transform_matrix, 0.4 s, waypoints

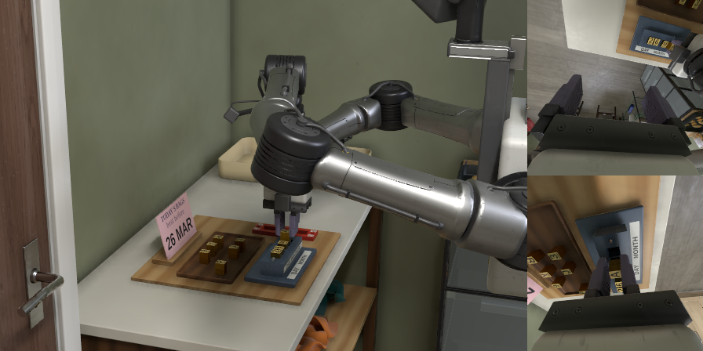R 517 -188 88, 0 0 -100, -100 2 0, 19. L 479 3 297, 0 0 -100, 0 -100 0, 94. Camera 91 1529 815, 25 -91 -32, -96 -27 1
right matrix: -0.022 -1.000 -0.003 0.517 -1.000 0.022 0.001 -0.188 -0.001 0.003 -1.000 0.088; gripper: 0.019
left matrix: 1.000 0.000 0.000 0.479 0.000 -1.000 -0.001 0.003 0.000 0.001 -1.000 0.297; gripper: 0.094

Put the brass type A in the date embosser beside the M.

right matrix: -0.022 -1.000 -0.002 0.517 -1.000 0.022 0.001 -0.187 -0.001 0.002 -1.000 0.075; gripper: 0.009
